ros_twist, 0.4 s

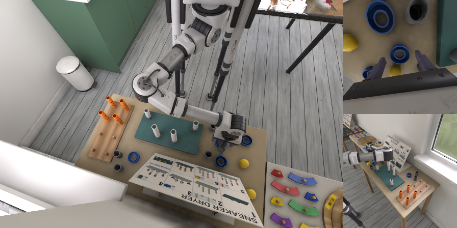R 604 161 37, 0 0 -100, -16 -99 0, 80. Base. Camera 853 -4 815, -41 -13 -90, -19 98 -6

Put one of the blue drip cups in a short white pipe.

twist: {linear: {x: -0.001, y: -0.001, z: -0.042}, angular: {x: 0.00, y: 0.00, z: -0.03}}
gripper: {position: 0.059}
cmd_vel: {linear: {x: 0.000, y: 0.000}, angular: {z: 0.000}}
